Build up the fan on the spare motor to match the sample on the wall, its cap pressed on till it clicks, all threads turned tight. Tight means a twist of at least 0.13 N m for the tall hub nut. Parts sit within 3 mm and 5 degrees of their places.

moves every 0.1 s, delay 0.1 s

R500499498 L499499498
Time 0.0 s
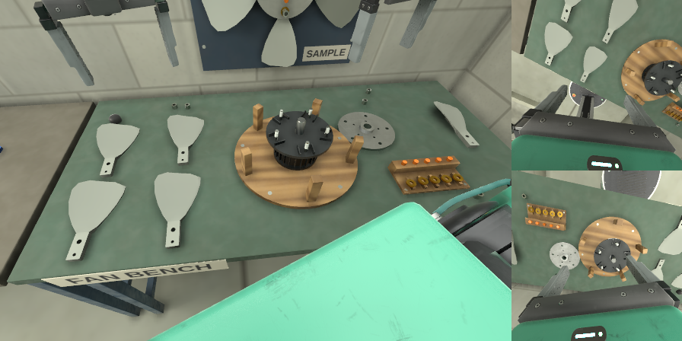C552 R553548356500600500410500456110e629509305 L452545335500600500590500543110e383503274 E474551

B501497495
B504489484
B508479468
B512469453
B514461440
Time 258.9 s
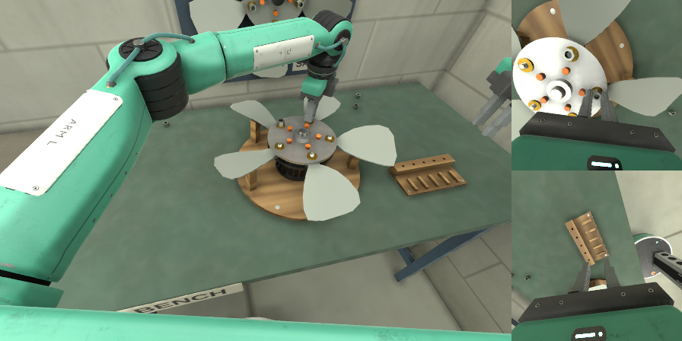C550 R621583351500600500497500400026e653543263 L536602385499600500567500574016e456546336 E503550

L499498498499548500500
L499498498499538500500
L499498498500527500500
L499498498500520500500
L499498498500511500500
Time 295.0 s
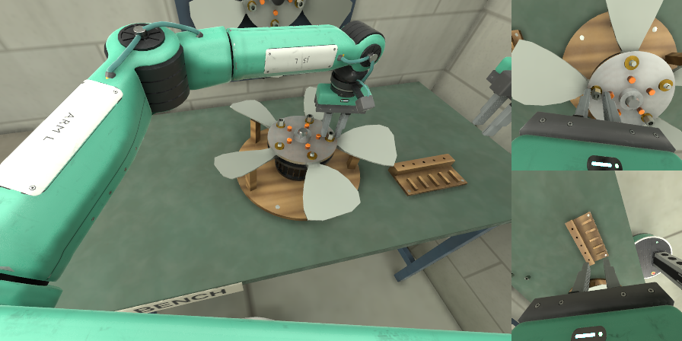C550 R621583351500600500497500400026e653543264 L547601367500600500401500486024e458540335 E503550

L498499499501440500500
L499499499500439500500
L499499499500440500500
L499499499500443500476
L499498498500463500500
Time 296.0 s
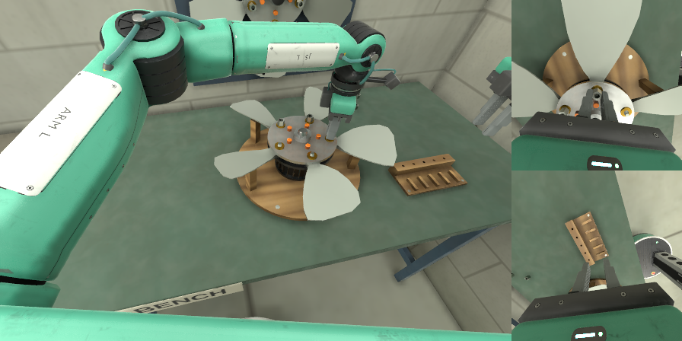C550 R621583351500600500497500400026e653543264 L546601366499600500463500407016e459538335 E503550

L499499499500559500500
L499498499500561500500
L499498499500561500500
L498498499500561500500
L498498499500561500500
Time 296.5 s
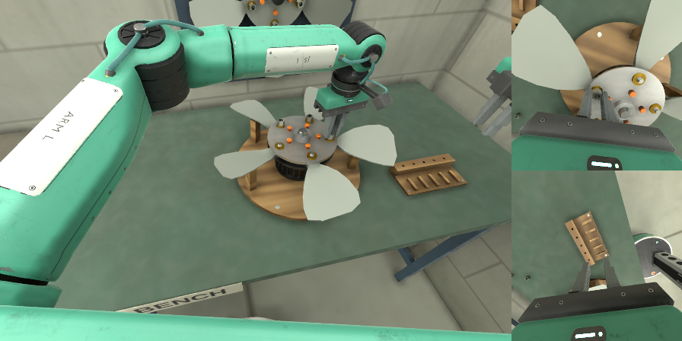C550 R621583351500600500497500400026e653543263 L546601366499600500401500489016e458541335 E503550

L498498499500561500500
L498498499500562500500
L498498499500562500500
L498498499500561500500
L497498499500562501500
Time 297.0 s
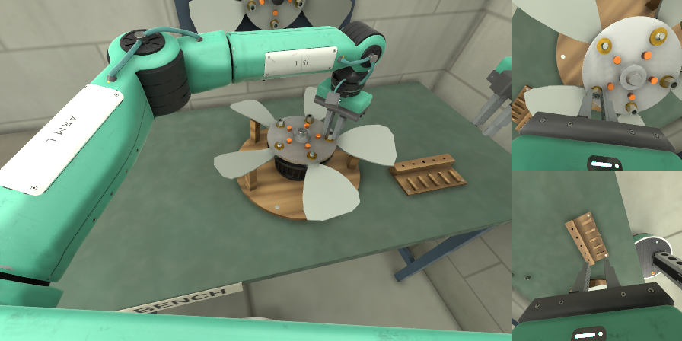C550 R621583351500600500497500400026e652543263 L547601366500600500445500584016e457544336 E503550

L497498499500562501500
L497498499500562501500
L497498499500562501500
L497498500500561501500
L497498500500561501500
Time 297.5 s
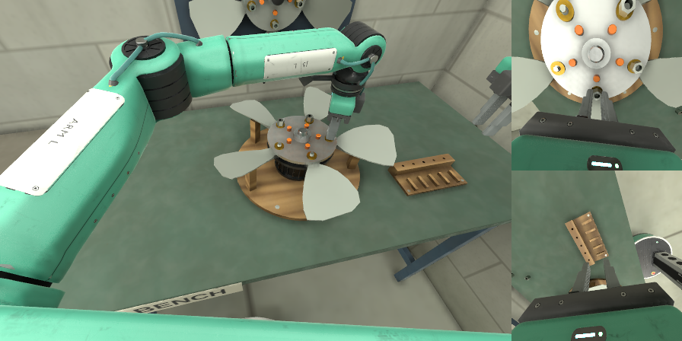C550 R621583351500600500497500400026e652543264 L547601366500600501551500586016e457546336 E503550

L497498500500561501500
L497498500500562501500
L497498500500561501500
L497498501500561501500
L498498501500560501500
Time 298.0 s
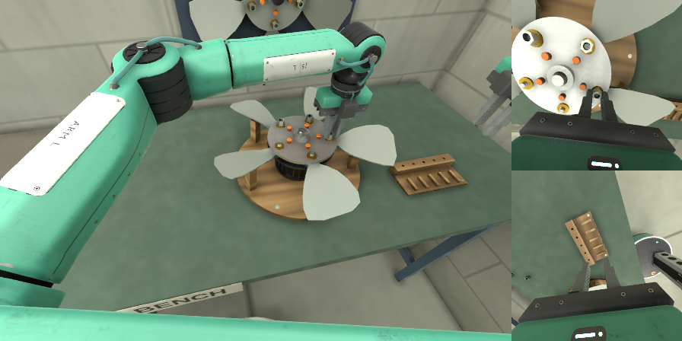C550 R621583351500600500497500400026e653543264 L547602366500600500600500493016e457547336 E503550

L498498501500550500500
L498498501501538500500
L498498500501527500500
L498498500501520500500
L498498500501511500500
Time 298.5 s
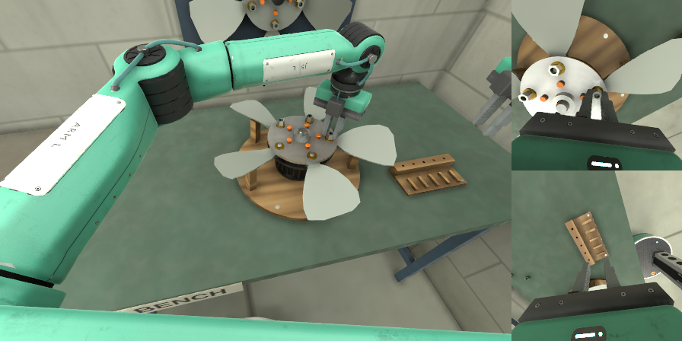C550 R621583351500600500497500400026e653543264 L546602366500600500576500435016e457548336 E503550

L498498500500505500500
hold
hold
L498498500501507500500
L498498500501513500500
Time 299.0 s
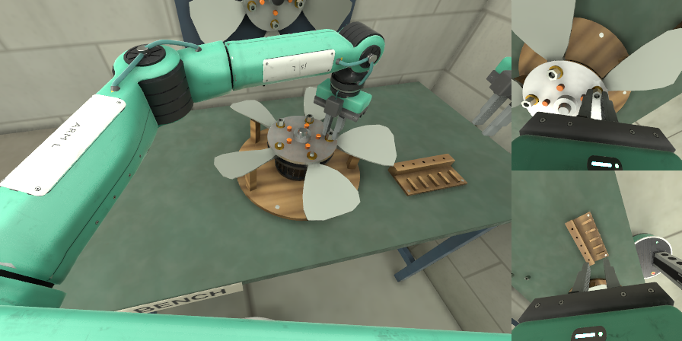C550 R621583351500600500497500400026e653543264 L546602366500600500571500430016e457548336 E503550

L498498500501511500500
hold
hold
L498498500500501501510
hold
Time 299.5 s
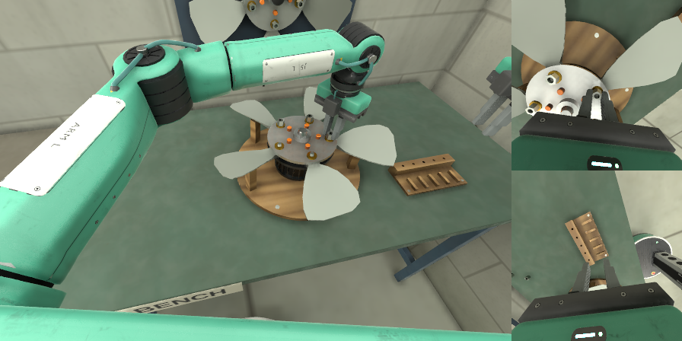C550 R621583351500600500497500400026e653543264 L546601366500600500565500424025e457548336 E503550

L499498499500501500500
hold
L499498499
L499490499
L495482497
L477480490500499500500
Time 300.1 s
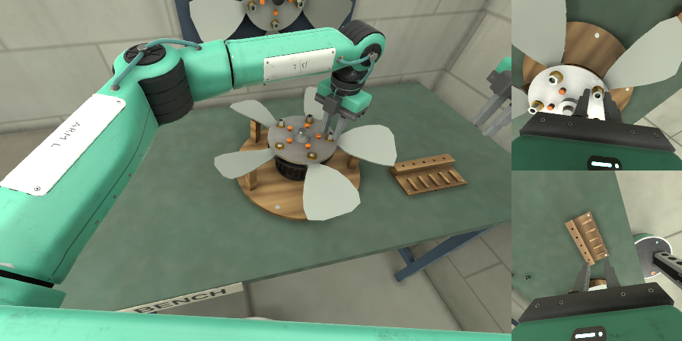C550 R621583351500600500497500400026e653543263 L546599366500600500564500423027e457546336 E503550

L457484484500498500500
L445487480500497500500
L443490478500497500500
L445491478500497500500
L446492478499497500500
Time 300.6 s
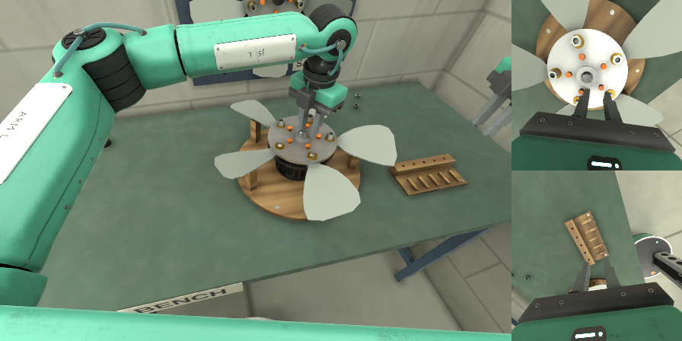C550 R621583351500600500497500400026e653543263 L524592358500600501567501426027e429543339 E503550

L444492478499497500500
L443492478499497500500e447497490
L443492478499496500500e446495486
L444492478499496500500
L444492478499497501500
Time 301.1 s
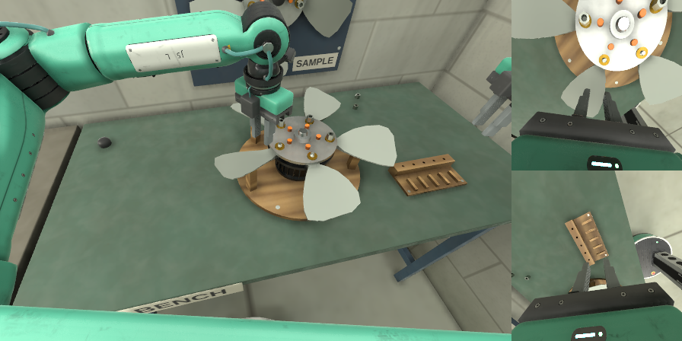C550 R621583351500600500497500400026e653543263 L496589348501600501572500430027e400541333 E503550

L444492478499497501500
L444492478499497500500
L444492478500497500500
L443492478500497501500e450499465
L447493479499497501500
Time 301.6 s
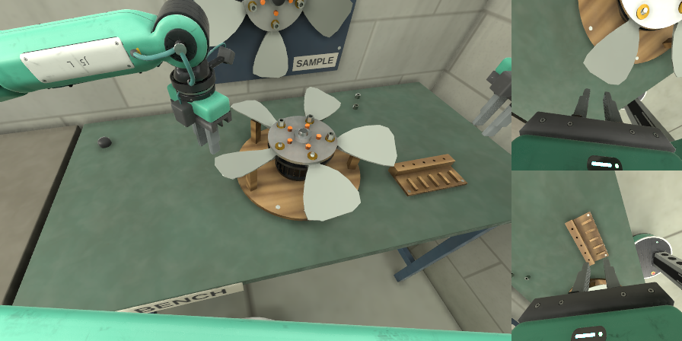C550 R621583351500600500497500400026e653543263 L468585338501600501575500434027e373541318 E503550

L466495486
hold
hold
L500500500
hold
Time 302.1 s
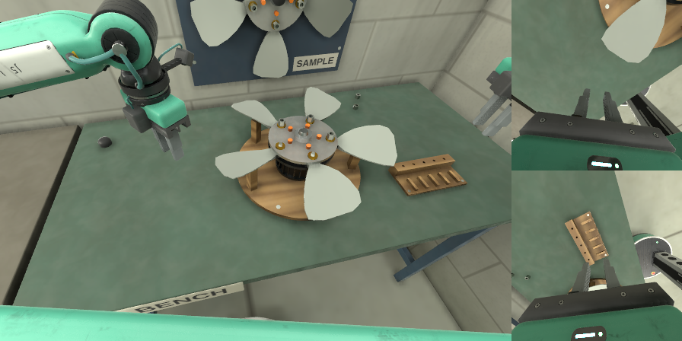C550 R621583351500600500497500400026e653543264 L456583334500600500576500436027e366542312 E503550

B503493505
L499499498 B508482514
B513469524
B518458533
B523449539
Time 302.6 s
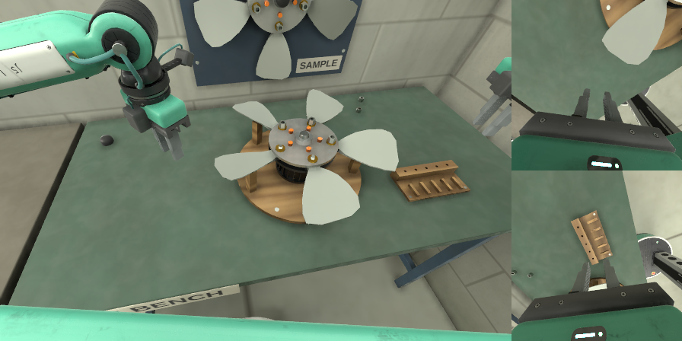C550 R622583351501600500497500400026e656543267 L457583334500600500576500436027e369542312 E503550

B526443544
B526442546
B526443545
B524447542
B520454536
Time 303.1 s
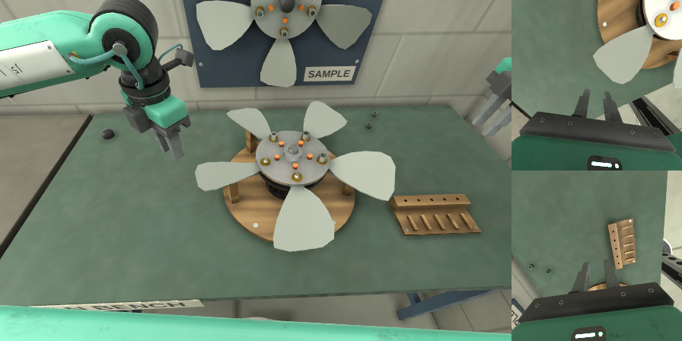C550 R621583351500600500497500400026e655543267 L456583333500600500577500436027e367542311 E503550

B515465528
B510477518
hold
hold
hold
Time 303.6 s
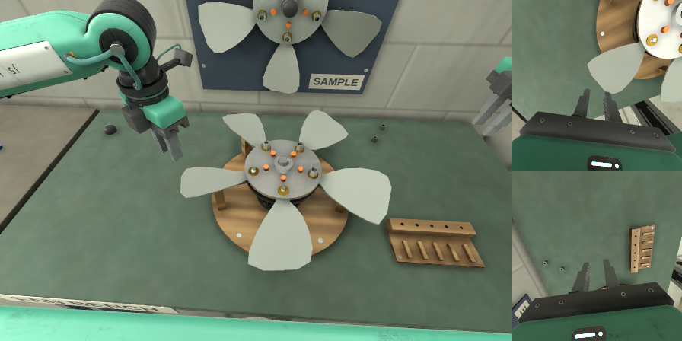C550 R621583351500600499497499400026e652543263 L455583333500600500577500436027e365542311 E503550

hold
hold
hold
hold
hold
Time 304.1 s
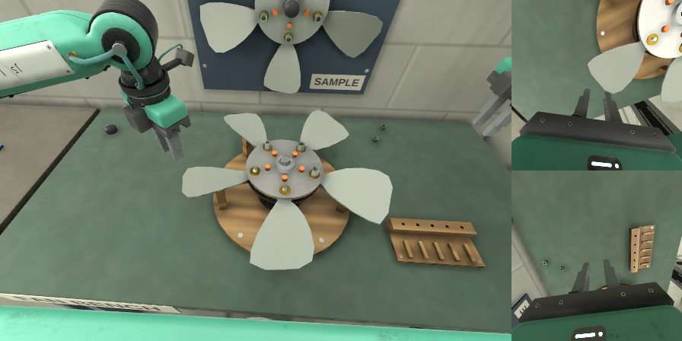C550 R621584351500600500497500400026e653543264 L456583333500600500576500436027e366542312 E503550

R492507510500483500500 L476499498500494500500
R487517522501465500500 L454500499500487500500
R482522529501457500500 L441500499500484499500
R482521529501456500500 L441500498500484500500
R484521528501456500500e486501530 L443499498500484500500e469506453
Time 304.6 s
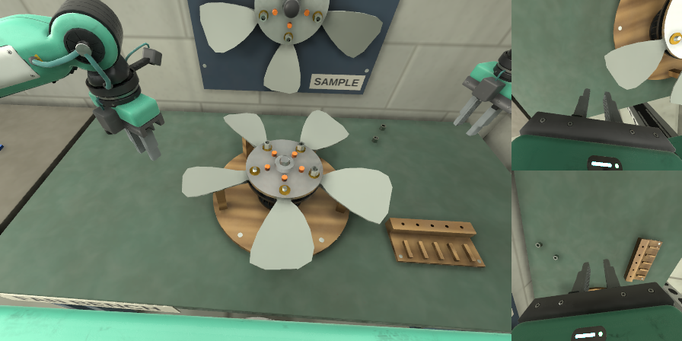C550 R617591360500600499543500410026e650544274 L439583333501600500586499450027e352546295 E503550

R485521528501456500503 L448500498500485500500
R485521528501457500500 L467499498500491500500
R484522529501457500500 L487499498500497501500
R485523529501457500500
R486522528502456500500
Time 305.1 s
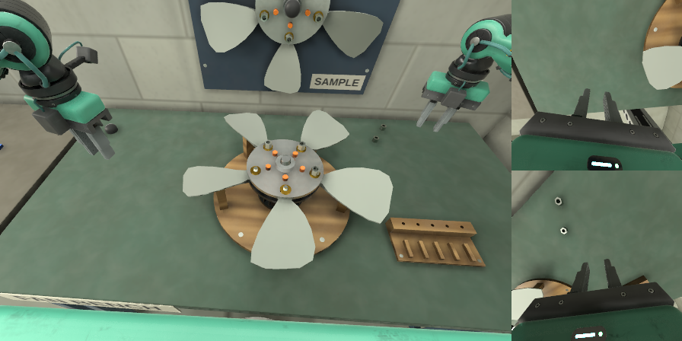C550 R609602376500600499594500467029e641546289 L421583333500600500594500465027e345547283 E503550

R485521527502456500500e480506527
R484520527501457500500
R484521528501457500500
R485522528501456500500
R486522528501456500500 L500500500
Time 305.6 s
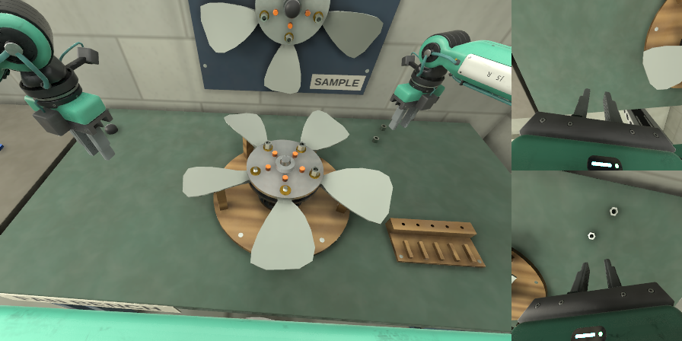C550 R601615390500600499590501543029e630551303 L421583333500600500594500465027e345547283 E503550

R486520526501459500500
R491516516501475500500
R497511505501490500500
R501506500
R501504498501500500500
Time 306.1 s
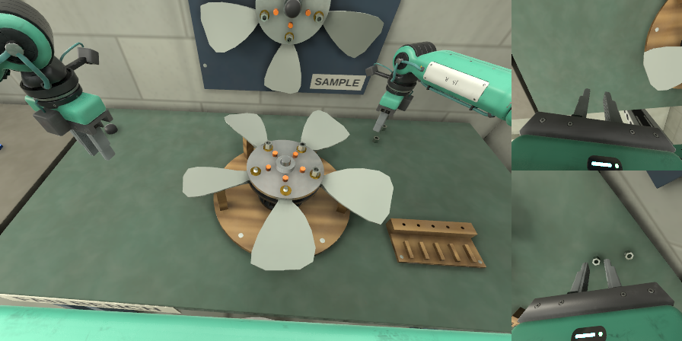C550 R596624399499600499560501580029e623556310 L421584333500600500594500465027e345547283 E503550

hold
R500500499
hold
hold
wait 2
R501499499 L502499499
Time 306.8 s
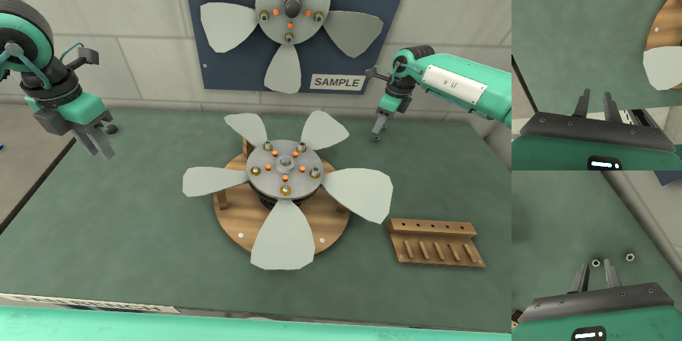C550 R596624399500600500561500579029e623556310 L421583333500600500594500465027e345547283 E503550

R502499499 L503499499
hold
hold
hold
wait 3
R501501497500510500500
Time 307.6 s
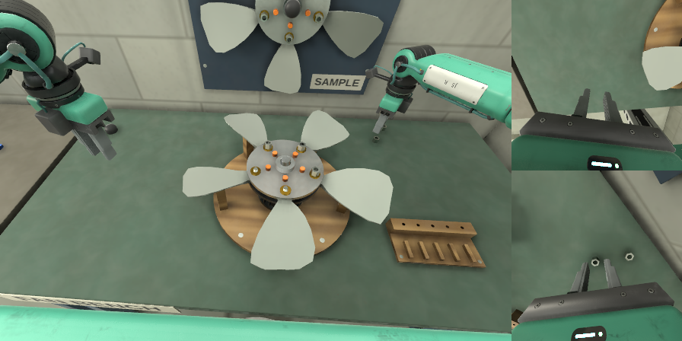C550 R596624399500600500561500579029e623556309 L422583333500600500594500465027e345547284 E503550

R501503495500519500500
R502504494500521500500
R502504495500519500500
R501505495500518500500
R501508496500517500500
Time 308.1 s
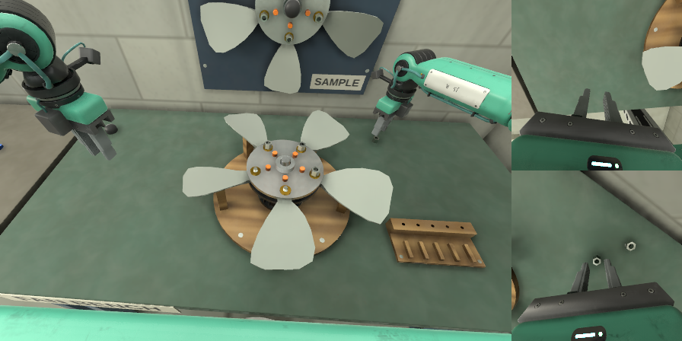C550 R597627397500600500584500555029e625557308 L422583333500600500594500465027e345547284 E503550

R501515497500512500500
R501520498500506500500e496508503
R500515498500502500500e496505503
R500505499500501500471
hold
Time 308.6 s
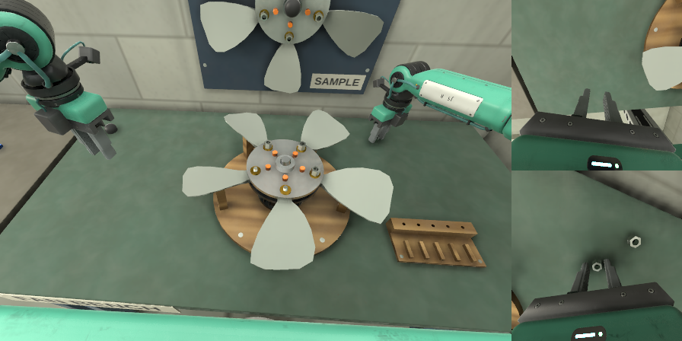C550 R597634397500600500590500545028e624559308 L422583333500600500594500465027e345547283 E503550

hold
hold
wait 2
R500492499
R500482498500499500500
R496465496500496500500
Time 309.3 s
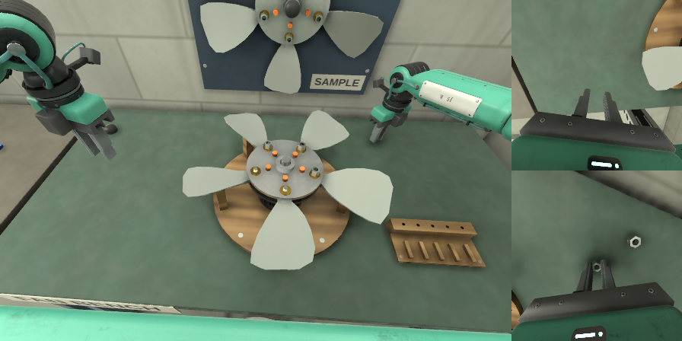C550 R597632397500600500590500545016e625558308 L422583333500600500594500465027e345547283 E503550

R489453492500491500500
R478451486500481500500
R468456480500473500500
R463461477500468500500
R461462476500466500500
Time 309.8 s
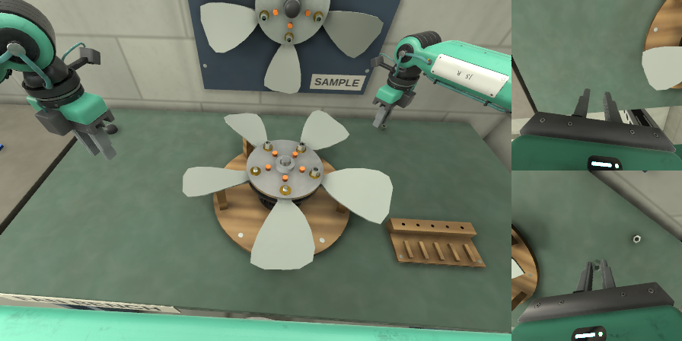C550 R587610391500600501572500569016e628548305 L422583333500600500594500465027e345547284 E503550

R459464475499465500500e496483501
R457467474499463500500e493484504
R454477473499460500500e491488506
R451487471499458500500
R450494470500457501500
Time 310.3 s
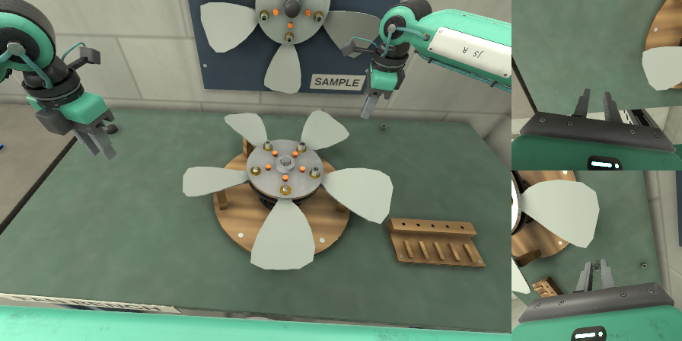C550 R565595378500600500513500599016e625541307 L422583333500600500594500465027e345547284 E503550

R450497470500457501500
R449498470500456500500
R449499470499456500500
R450499470499456500500e476498517
R450498470500457500500
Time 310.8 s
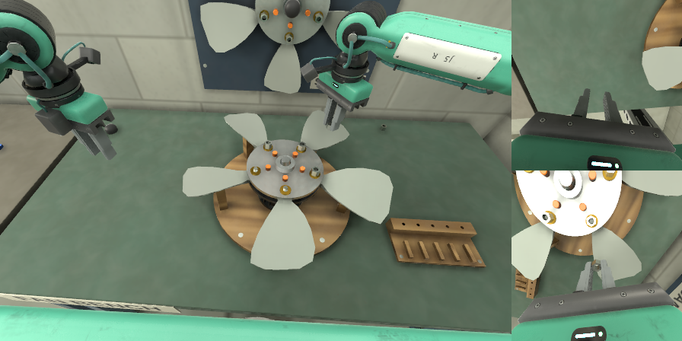C550 R538594363500600500438500579016e616541314 L422583333500600500594500465027e345547284 E503550

R450498470500456500500
R450499470500456501500
R450499470500457501500
R450499470500456500500e462499518
R450498470500456500500e459498517
